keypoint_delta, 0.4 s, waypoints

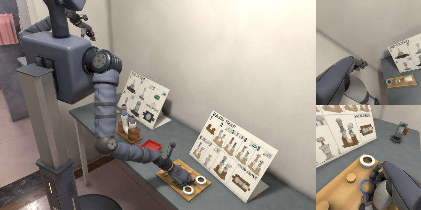R 174 993 948, 25 89 38, 83 0 -55, 30, tips 16 16 107, 16 78 108, 6 44 74, -10 40 66, -22 39 60. L -439 456 1598, 0 100 0, -48 0 -88, 96, tips 15 12 123, 21 -106 124, 4 -106 125, -13 -107 122, -28 -104 102. Base. Camera 1001, 2 50 87, 100 -3 0

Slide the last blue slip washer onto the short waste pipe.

R500503500504501498497501503t500502500i500498500m500500499r500500500l500500500 L500500500 B500500500
